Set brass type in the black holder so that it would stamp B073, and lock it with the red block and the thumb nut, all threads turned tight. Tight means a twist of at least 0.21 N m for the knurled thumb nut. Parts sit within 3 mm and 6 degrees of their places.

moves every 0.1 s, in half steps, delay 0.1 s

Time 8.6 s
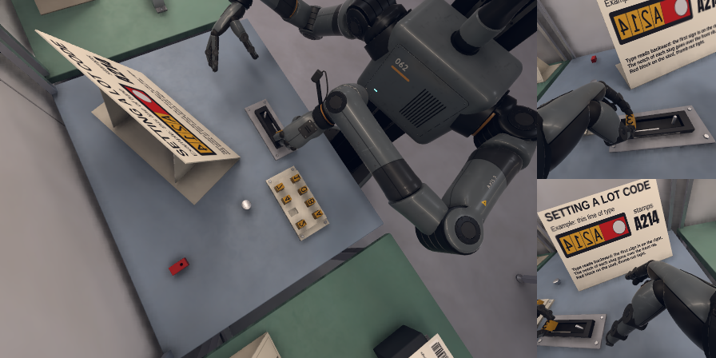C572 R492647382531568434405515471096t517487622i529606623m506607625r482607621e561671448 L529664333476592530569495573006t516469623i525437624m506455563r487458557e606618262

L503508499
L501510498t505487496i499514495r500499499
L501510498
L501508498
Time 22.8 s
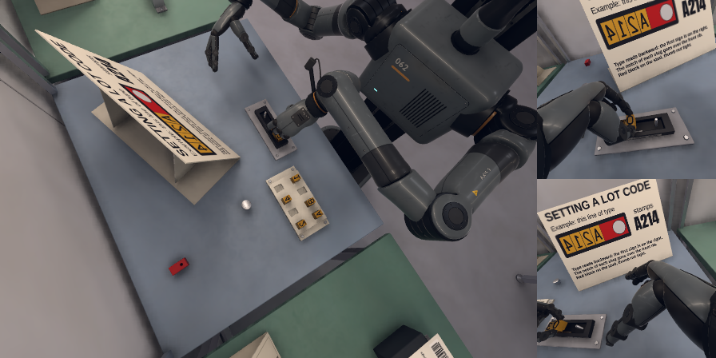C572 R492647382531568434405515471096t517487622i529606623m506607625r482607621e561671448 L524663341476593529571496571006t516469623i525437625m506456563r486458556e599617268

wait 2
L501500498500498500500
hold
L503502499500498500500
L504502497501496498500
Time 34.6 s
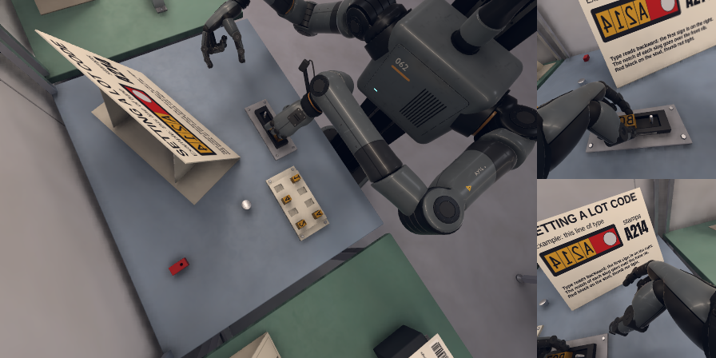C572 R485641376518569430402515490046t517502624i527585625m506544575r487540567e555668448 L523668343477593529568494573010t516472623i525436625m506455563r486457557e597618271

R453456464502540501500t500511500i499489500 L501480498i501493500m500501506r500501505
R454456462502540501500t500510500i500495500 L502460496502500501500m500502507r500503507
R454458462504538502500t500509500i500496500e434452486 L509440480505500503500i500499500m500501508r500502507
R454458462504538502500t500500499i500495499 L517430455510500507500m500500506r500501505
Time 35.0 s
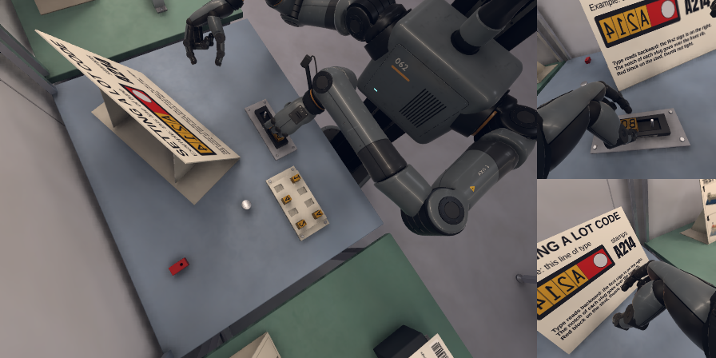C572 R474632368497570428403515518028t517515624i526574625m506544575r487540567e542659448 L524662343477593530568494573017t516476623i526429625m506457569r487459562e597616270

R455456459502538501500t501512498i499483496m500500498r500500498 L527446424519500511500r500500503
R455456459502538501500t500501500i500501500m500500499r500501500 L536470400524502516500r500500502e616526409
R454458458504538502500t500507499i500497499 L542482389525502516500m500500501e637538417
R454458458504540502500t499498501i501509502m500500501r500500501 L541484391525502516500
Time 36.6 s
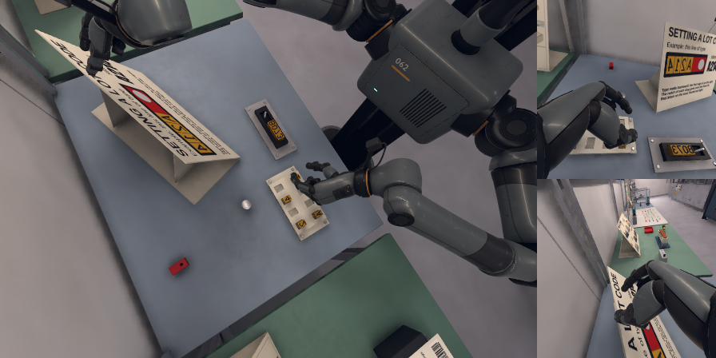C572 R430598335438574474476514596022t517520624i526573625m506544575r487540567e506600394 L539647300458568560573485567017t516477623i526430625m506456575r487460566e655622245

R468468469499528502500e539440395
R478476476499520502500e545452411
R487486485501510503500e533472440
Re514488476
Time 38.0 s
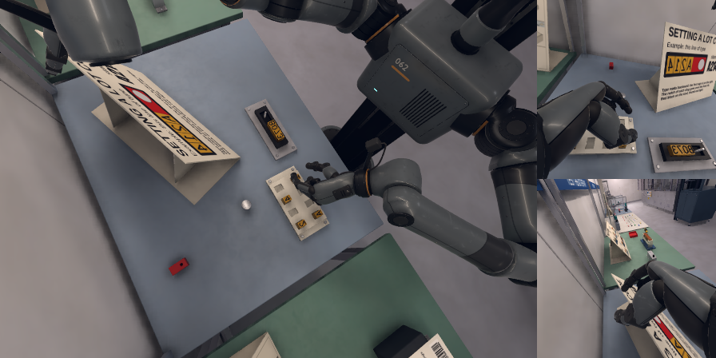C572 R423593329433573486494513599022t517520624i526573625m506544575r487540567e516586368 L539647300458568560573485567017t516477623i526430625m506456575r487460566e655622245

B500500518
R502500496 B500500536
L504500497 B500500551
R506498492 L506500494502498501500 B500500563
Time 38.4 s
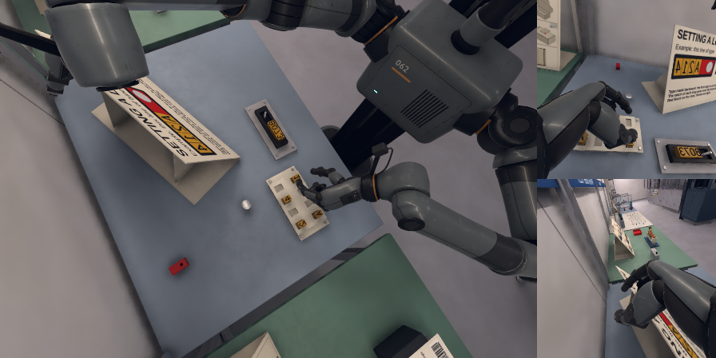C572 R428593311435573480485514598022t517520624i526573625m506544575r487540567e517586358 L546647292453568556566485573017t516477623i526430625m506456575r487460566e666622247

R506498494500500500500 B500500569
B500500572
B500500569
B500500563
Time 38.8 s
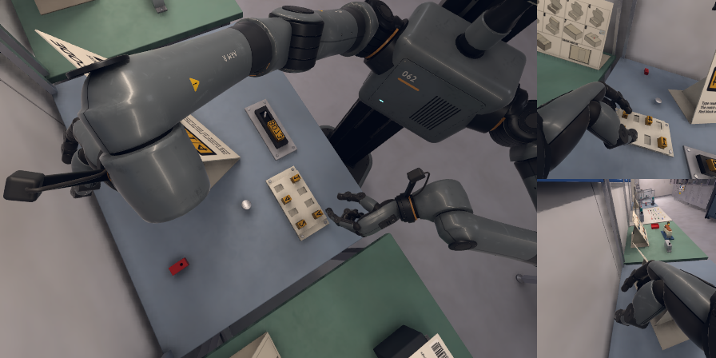C572 R443593274440573469468513594022t517520624i526573625m506544575r487540567e521586340 L562647278443568547551485584017t516477623i526430625m506456575r487460566e686622254

B500500553
R497500503 B500500540
R496500504 B500500525
R494500505 L497500503
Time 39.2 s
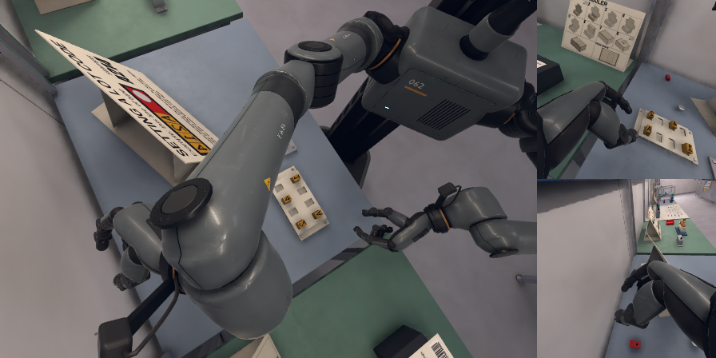C572 R460593246445573460454513588022t517520624i526573625m506544575r487540567e528586321 L578647268437568538538485591017t516477623i526430625m506456575r487460566e706622266

R495500507 L495500504
hold
R498500501
hold
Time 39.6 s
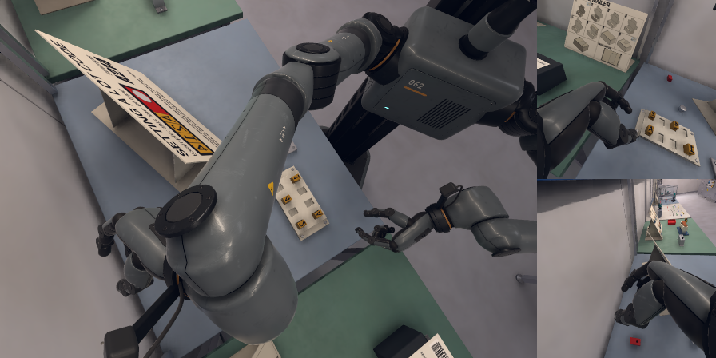C572 R459593248445573460454514588022t517520624i526573625m506544575r487540567e527586321 L577647269437568537538485591017t516477623i526430625m506456575r487460566e706622266

hold
hold
hold
R500520500
R502542499e475520514
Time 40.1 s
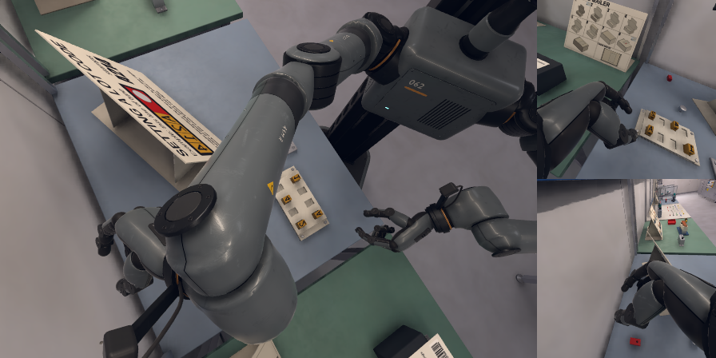C572 R459593247445573460454514588022t517520624i526573625m506544575r487540567e527586321 L577647269437568537538485591017t516477623i526430625m506456575r487460566e705622266

R499574496e468528522
R499600496500498500500e463530524
R499614496e467532523
R502616496
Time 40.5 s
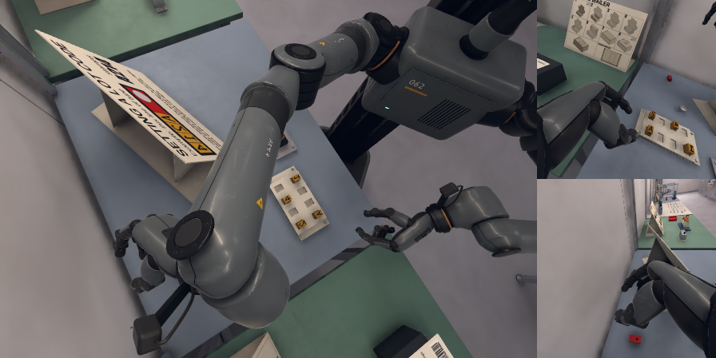C572 R460610246445573460453513588022t517520624i526573625m506544575r487540567e519593326 L577647269437568537538485591017t516477623i526430625m506456575r487460566e706622266

R503614495500498497500
R503612495
R502612496502498499500
R502612496
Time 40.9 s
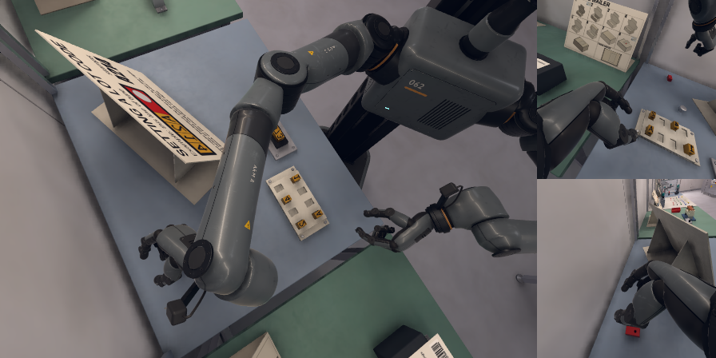C572 R460632245445573459453513587022t517520624i526573625m506544575r487540567e516600328 L577647269437568537538485591017t516477623i526430625m506456575r487460566e706622266

R502612496500498500500
R503608495
R503584497
R502554499
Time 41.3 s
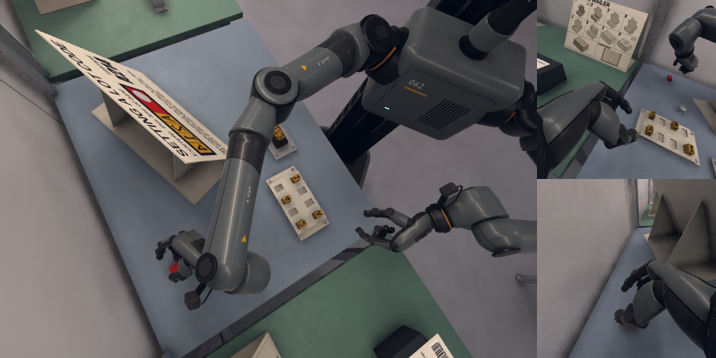C572 R460656244446573459452513587022t517520624i526573625m506544575r487540567e515611326 L577647269437568537538485591017t516477623i526430625m506456575r487460566e706622266

R500526500
R501506502500498500500
hold
hold
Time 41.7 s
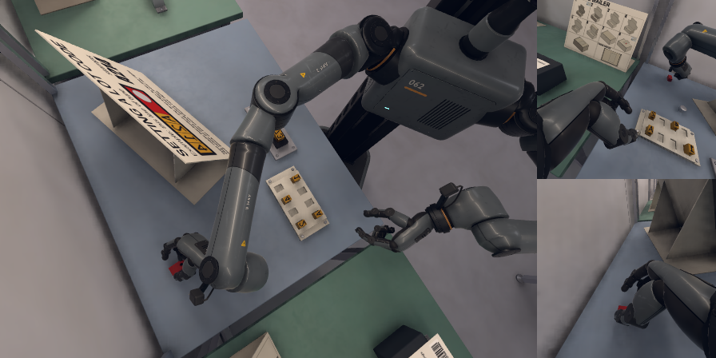C572 R461663244446573459452513587022t517520624i526573625m506544575r487540567e515614326 L577647269437568537538485591017t516477623i526430625m506456575r487460566e706622266

hold
hold
R498500501
R497498503
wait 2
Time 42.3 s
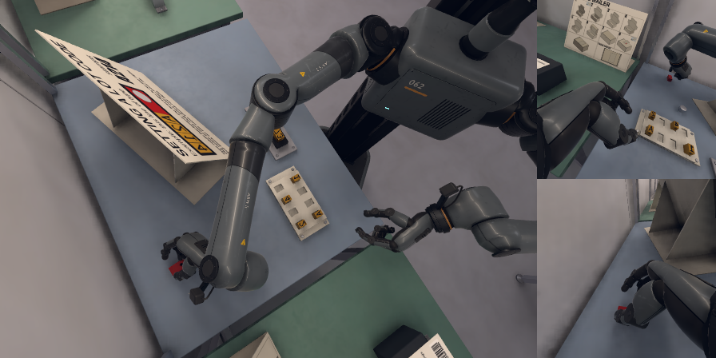C572 R460663245446573459452513587022t517520624i526573625m506544575r487540567e515614326 L577647269437568537538485591017t516477623i526430625m506456575r487460566e706622266

R500500500
hold
R500506500
R500516500
R500526500t500503500i500499500
R498532501t501507499i500495499m500500499r500500499
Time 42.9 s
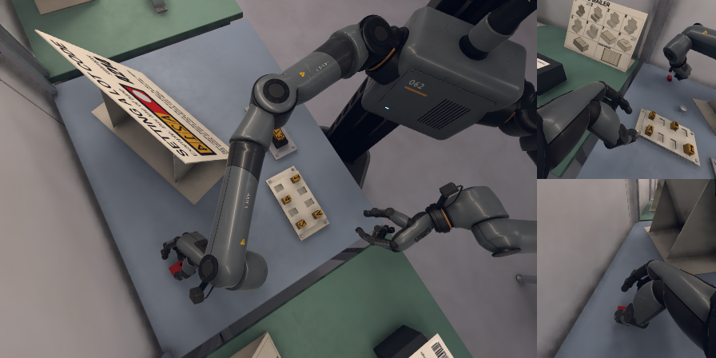C572 R460665245446573459452513587022t517520624i526573625m506544575r487540567e515615326 L577647269437568537538485591017t516477623i526430625m506456575r487460566e706622266

R500532500t500503500i500498500m500500501r500500501
R501526502t500504499i500497499m500499500r500500499
R501518502t500508498i499493498m500500498r500500498
Rt499499500i500500501m500500499r500500501
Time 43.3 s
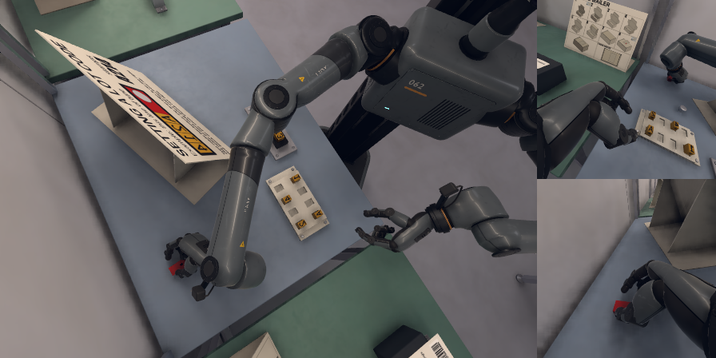C572 R460671245446573459452513587016t518524623i526569624m506544575r487540566e516617326 L577647269437568537538485591017t516477623i526430625m506456575r487460566e706622266

Ri500502501m500500501r500500501
R498506501502502499500i500503502
Ri500494500m500500501
R498500501i499488500
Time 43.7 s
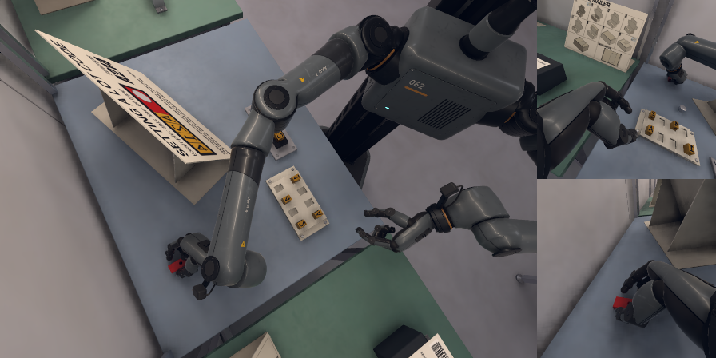C572 R460672245446574459452513587016t517523623i526569625m506543575r487540567e516618325 L577647269437568537538485591017t516477623i526430625m506456575r487460566e706622266

R500496500t500504500i500497499
R500498500t501511499i500494498m500500498r500500498
Rt500505500i500496500m500501500r500501500
Rt500499500i500500501r500500501
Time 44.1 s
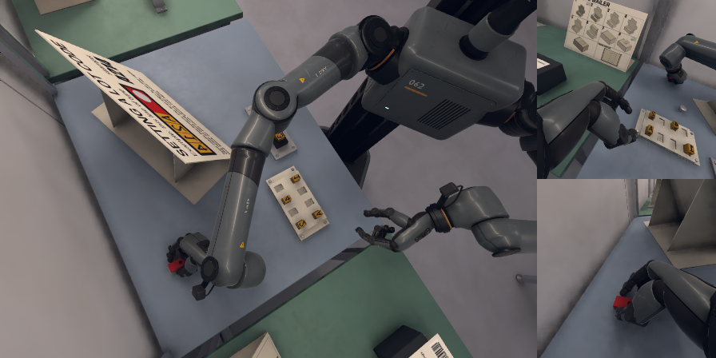C572 R460672245446574459452513587009t517528623i525562624m506544574r487540566e516618325 L577647269437568537538485591017t516477623i526430625m506456575r487460566e706622266

Rt500504499i499494498m500500499r500500499
Rt501511497i499489495m500500497r500500497
Rt501515496i499486494
Ri499488495m500500497r500500497
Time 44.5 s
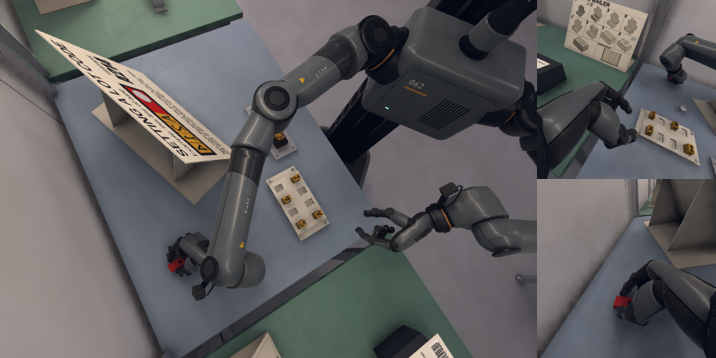C572 R460672245446574459452513587009t517527623i525560624m506544573r487541564e516618325 L577647269437568537538485591017t516477623i526430625m506456575r487460566e706622266

Rt502515496i499487495m500500497r500500497
Rm500500497
Ri499486495m500500497r500500497
Rm500500497r500500497
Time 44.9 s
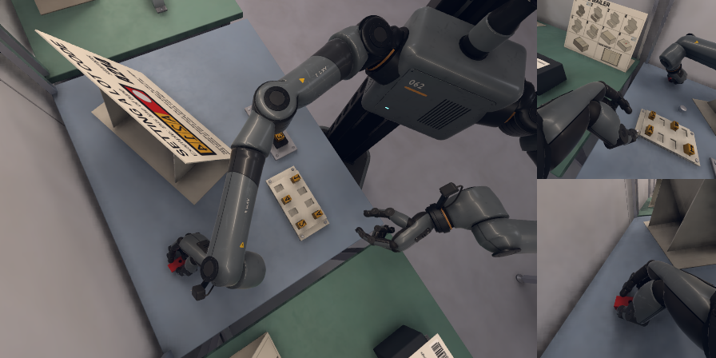C572 R460672245446574459452513587008t516528623i525560624m506544569r487541561e516618325 L577647269437568537538485591017t516477623i526430625m506456575r487460566e706622266

R500498500
R500484500m500500497r500501497
R500464500500498500500
R505434503500496500500
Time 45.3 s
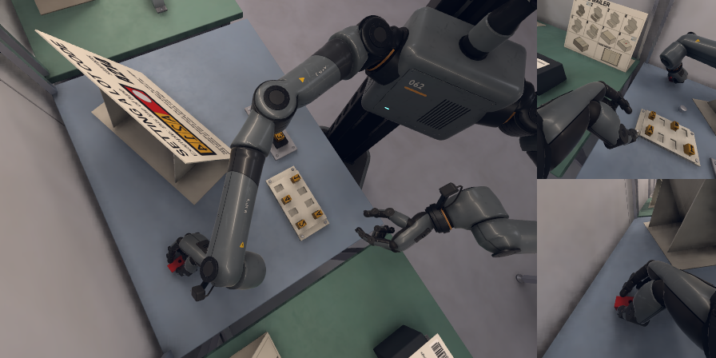C572 R460668245446574459452513587007t515528623i525560624m506544565r487541557e515616326 L577647268437568537538485591017t516477623i526430625m506456575r487460566e706622266

R514420504500490500500t505515497m500501498r500501499
R528442508500478500500
R539480512500466500500
R543498516500462500500
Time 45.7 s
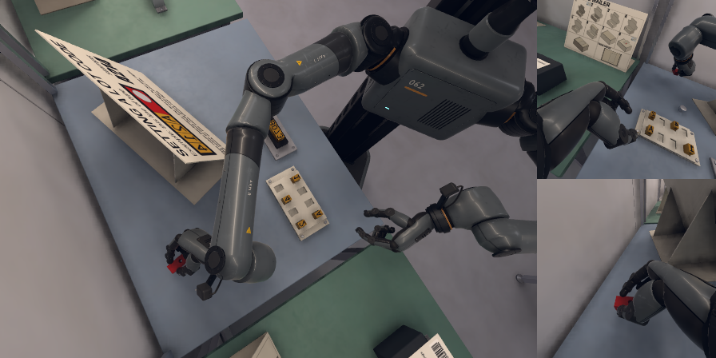C572 R466657246453573451439513578008t516529623i525560624m506545563r486542556e509609335 L577647269437568538538485591017t516477623i526430625m506456575r487460566e706622266

R544500515502462499500
R546500514502462499500t500507497i500494498
R546500511502460499500
R537498510502468499500t498497502i500507504m500498512r500498510
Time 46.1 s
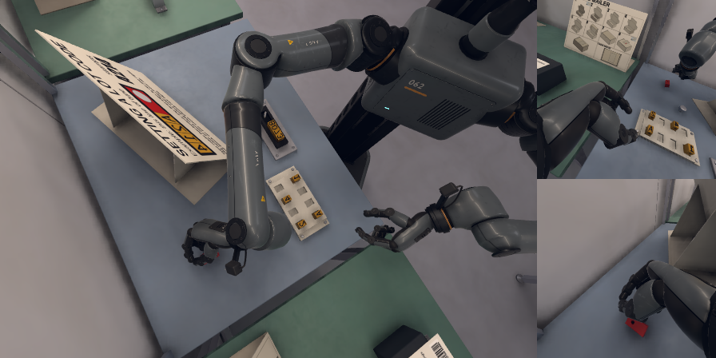C572 R476657248469573440419512557000t518539621i524550621m506545563r486542556e504607348 L577647269437568538538485591017t516477623i526430625m506456575r487460566e706622266

R518500506t499498501i500505502m500498511
R504500502499496498500t499495502i500508503m500499510
Rt500498501i500502501
R499500498500500500500t501505499i500495499m500501499r500500499
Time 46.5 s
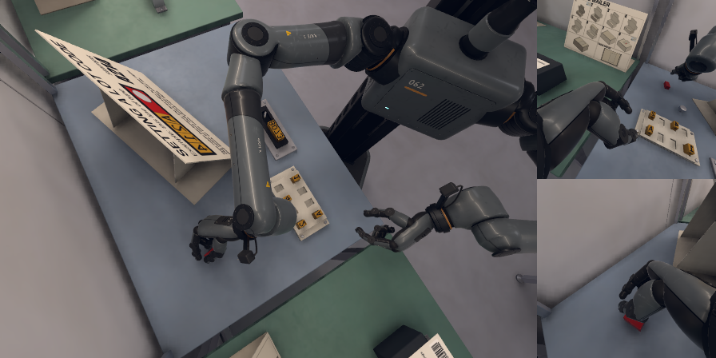C572 R479656249473573438415513551000t517536623i524556624m506543574r487540566e503606351 L577647269437568537538485591017t516477623i526430625m506456575r487460566e706622266

Rt500499501i500501501m500500499r500500499
Rt500501500i500499500m500501500r500500501
R501500502500502500500t500493501i501508501m500500501
R504504502500508500500t500489500i501512500
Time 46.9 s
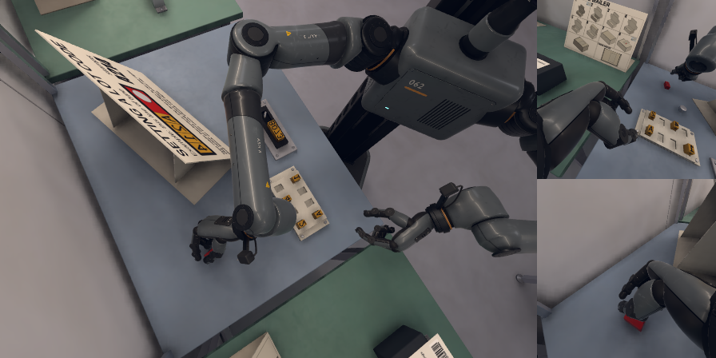C572 R479657249473574438416513552000t517536623i524556625m506544574r487540566e503606351 L577647269437568537538485591017t516477623i526430625m506456575r487460566e706622266

R507508505500516500500t500484500i502517500
R512516508500526500500
R515520511500534500500
R516522510500538500500
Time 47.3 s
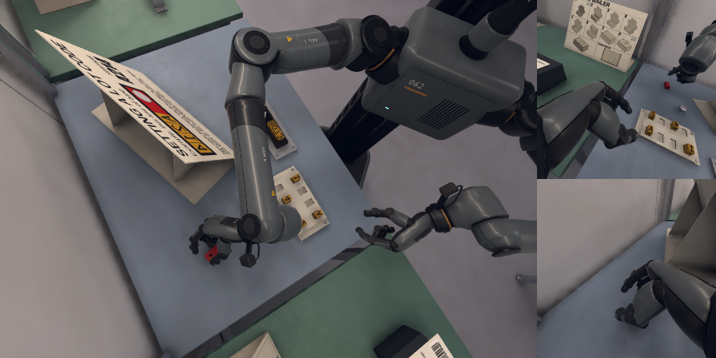C572 R480659251465574442424513563020t517521623i526572625m506544575r487540567e504607347 L577647269437568537538485591017t516477623i526430625m506456575r487460566e706622266

R516522510502538499500
R515522511502538499500
R512520511500536500500
R509516508501528502500
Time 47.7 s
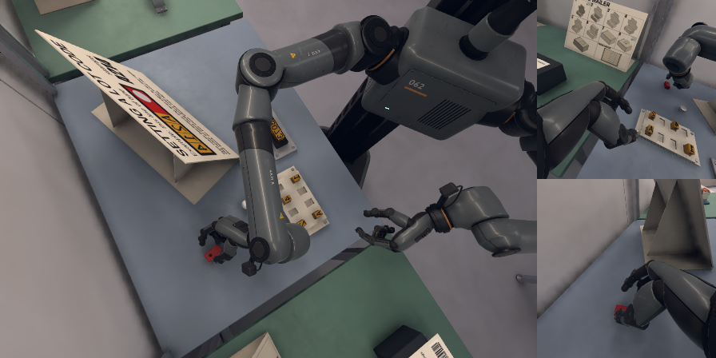C572 R483664253451574455445513582022t517520623i526573625m506544575r487540567e507611338 L577647269437568537538485591017t516477623i526430625m506456575r487460566e706622266

R507510505501518502500
R504504502500508500500
hold
hold
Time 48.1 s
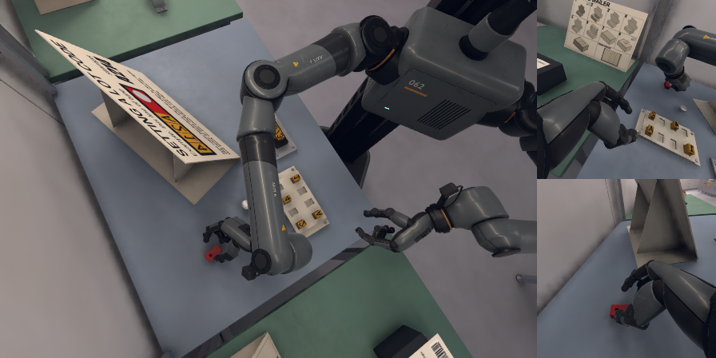C572 R484666254446575461454513588022t517520623i526573625m506544575r487540567e510613334 L577647269437568537538485591017t516477623i526430625m506456575r487460566e706622266

R506504498
R512512495500500497500t500503500i500498500
R513522494499500496500t500502500i500499500
R512526495t500507499i499494499m500500498r500500498
R506524498t500499500i500501500m500500501r500500499
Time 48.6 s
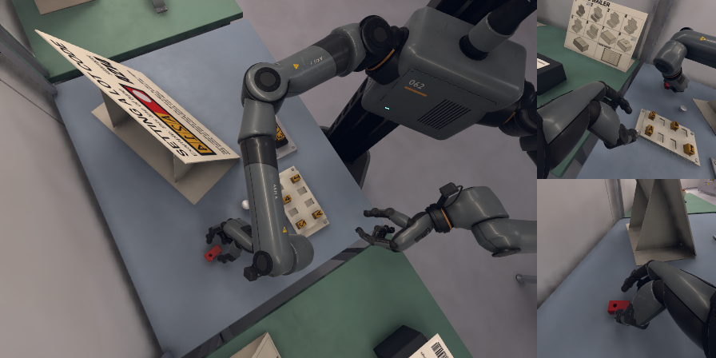C572 R486668254447575461455514588020t517521623i526572625m506544575r487540567e511614333 L577647269437568537538485591017t516477623i526430625m506456575r487460566e706622266

R502520499t500505500i499495500m500500499
R500512500t500499501i500501501m500500501r500500501
Rt500503500i500497500
Rt500498500i500501500
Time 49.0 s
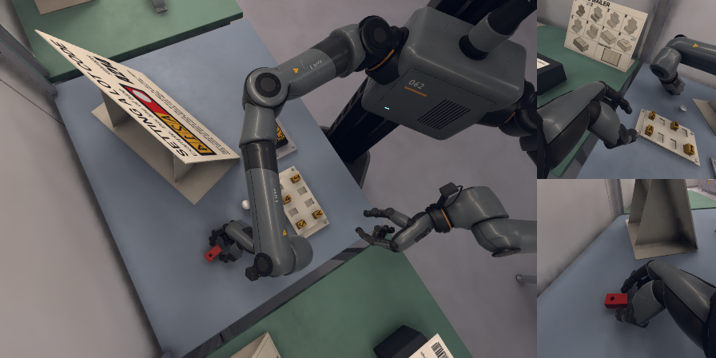C572 R487673253447575461455514588015t517524623i525569625m506544575r487540567e511616332 L577647269437568537538485591017t516477623i526430625m506456575r487460566e706622266

Rt500504500i500495500
Rt500509500i499490500
Rt500511500i499489500
Rt500501500i500498500
Rt501505498i500494497m500500499r500500499
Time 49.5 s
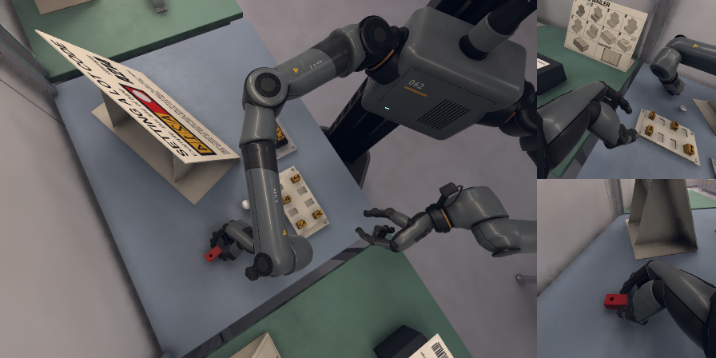C572 R487673253447575461455514588008t516529624i525563626m506544575r487540567e511616332 L577647269437568537538485591017t516477623i526430625m506456575r487460566e706622266

Rt501511496i499488495m500500497r500500497
Rt502515495i499486494
Rt502515496i499486495m500500497r500500497
Rm500500497r500500497
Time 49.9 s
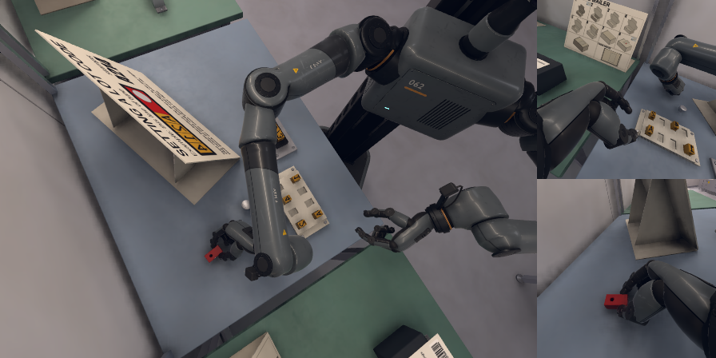C572 R487673253447575461455514588007t516530623i525562624m506544572r487540564e511616332 L577647269437568537538485591017t516477623i526430625m506456575r487460566e706622266

Rm500500497r500500497
Rm500500497r500500497
hold
Rt504514496m500500497r500500497
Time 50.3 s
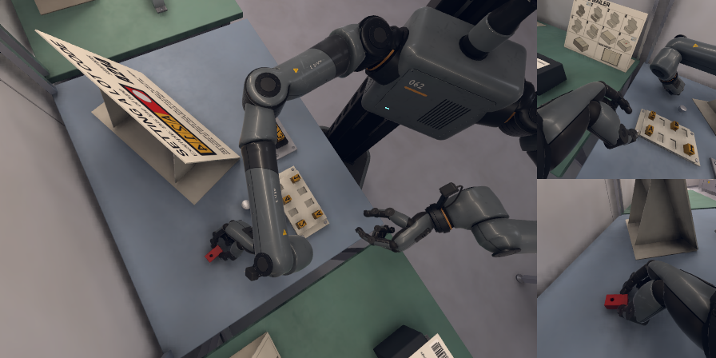C572 R487673253447575461455514588006t515530623i525562624m506544568r487541560e511616332 L577647269437568537538485591017t516477623i526430625m506456575r487460566e706622266

R500492500
R500478500
R501450502m500500497r500501498
R501422502502500499500
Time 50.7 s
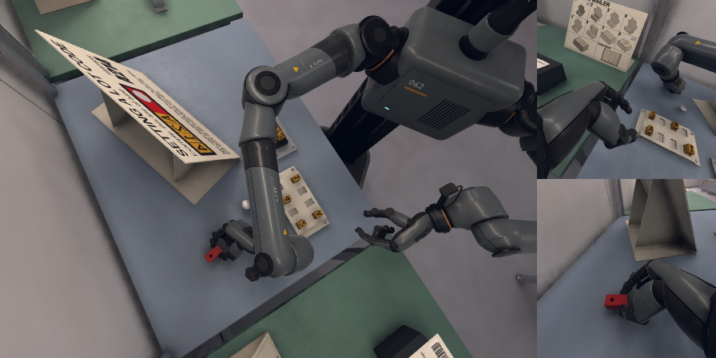C572 R487668253447575461454514588007t516530623i525562624m506544566r487541558e511614332 L577647268437568537538485591017t516477623i526430625m506456575r487460566e706622266

R508420504509494498500e501450504
R521450509520486496500m500501499r500502499e504454502
R527476514526482494500e503470503
R527490514529480491500e504474499
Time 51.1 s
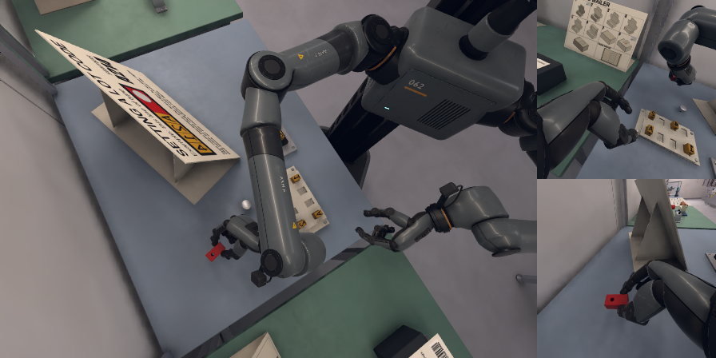C572 R490657255452580465448507585007t516530623i525562624m506545563r486542556e511606333 L577647269437568537538485591017t516477623i526430625m506456575r487460566e706622266

R527492514530478493500e506470500
R527492514530478493500e509468498
R529492512528480492500e510468497
R529492512528480492500e512468495
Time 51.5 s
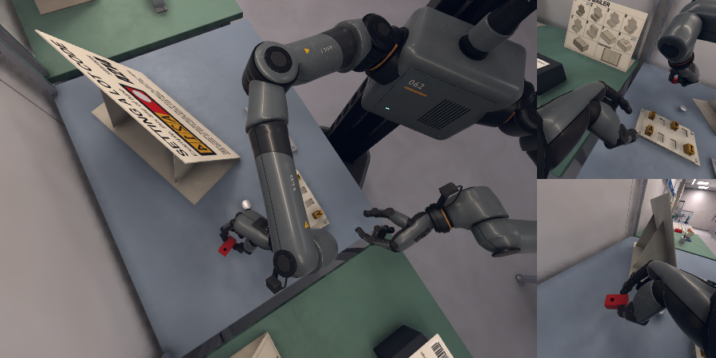C572 R497655258463590477434491574007t516530623i525562624m506545563r486543556e513599333 L577647269437568537538485591017t516477623i526430625m506456575r487460566e706622266

R529492512530478493500e512468495
R529492512530478493500e513470494
R530492514529480491500e515470493
R530492514529480491500e516472491
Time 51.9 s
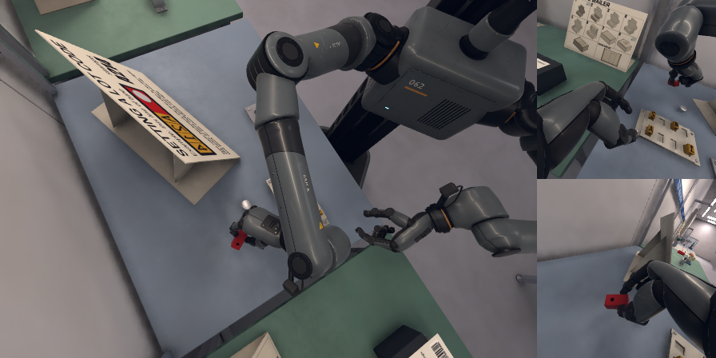C572 R503654261470595490423482561007t516530623i525562624m506545563r486543556e515594332 L577647269437568537538485591017t516477623i526430625m506456575r487460566e706622266

R529492512529478491500e518472490
R529494512530478493500e519472492
R529494512529480494500e521472490
R530494511528480492500e522472489
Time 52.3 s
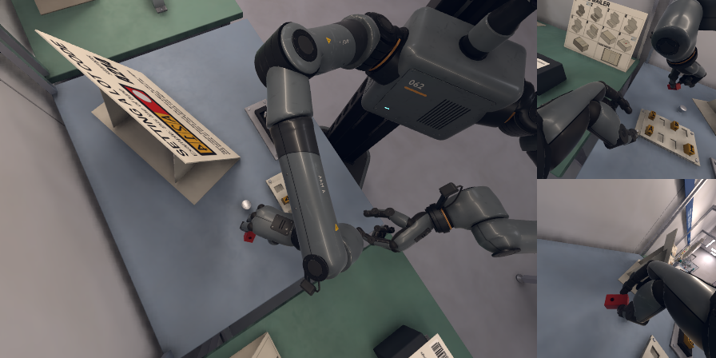C572 R509653264476597507413475543007t516530623i525562624m506545563r486543556e518587330 L577647269437568537538485591017t516477623i526430625m506456575r487460566e706622266

R530492511529480491500e523472491
R530494511529478491500e523472491
R532494513530478493500e525474489
R530494514530480493500e526474491
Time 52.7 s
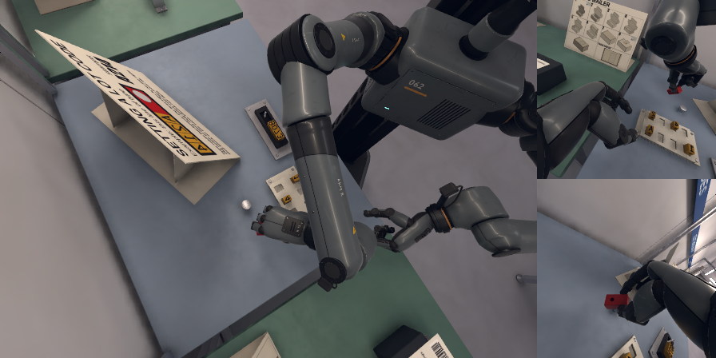C572 R517652268479594526406473520007t516530623i525562624m506545563r486543556e524580328 L577647269437568537538485591017t516477623i526430625m506456575r487460566e706622266

R529494512528480492500e523478491
R530494511528478492500e522482492
R532496513529478491500e525482489
R532496513529480491500e525482489
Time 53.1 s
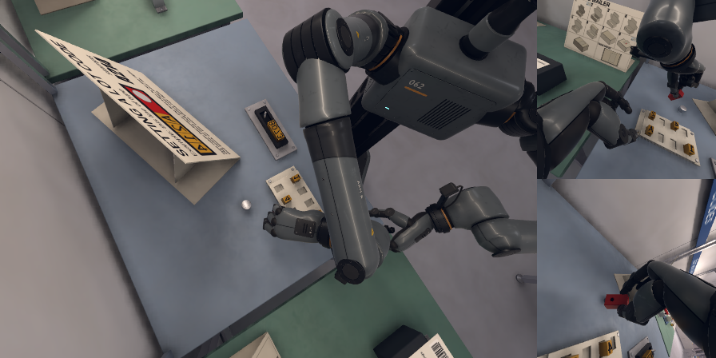C572 R524651271478588542403477498007t516530623i525562624m506545563r486543556e530576326 L577647269437568537538485591017t516477623i526430625m506456575r487460566e706622266

R526494509523484493500
R519496507517488496500
R511498504512492498500
hold
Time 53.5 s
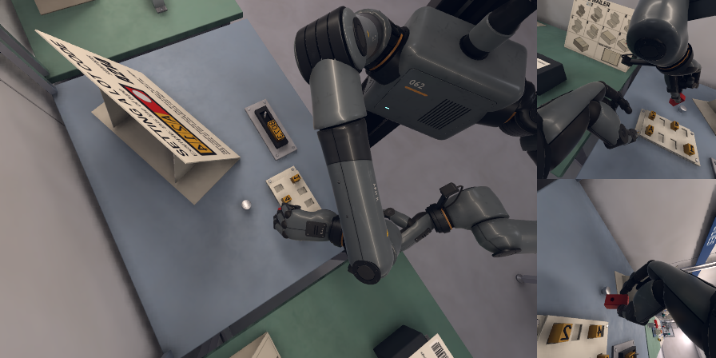C572 R528650273477583551403481487007t516530623i525562624m506545563r486543556e532574325 L577647269437568537538485591017t516477623i526430625m506456575r487460566e706622266

hold
Rt505515496
hold
B496500497
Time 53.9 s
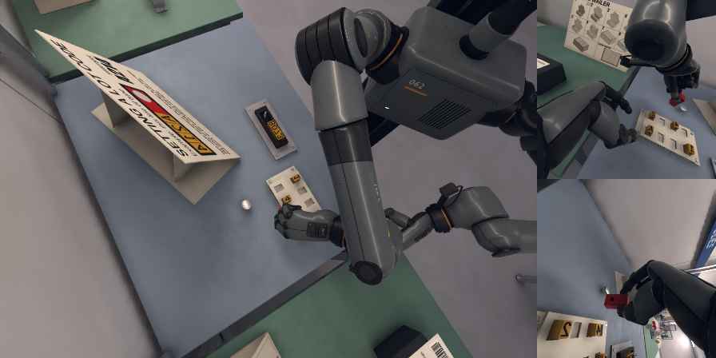C572 R528650273476582552403481486007t517530623i525562624m506545563r486543556e533574324 L577647269437568537538485591017t516477623i526430625m506456575r487460566e706622266

B486500489
B471501477
R501496510 B457501465
L501494513 B447502458
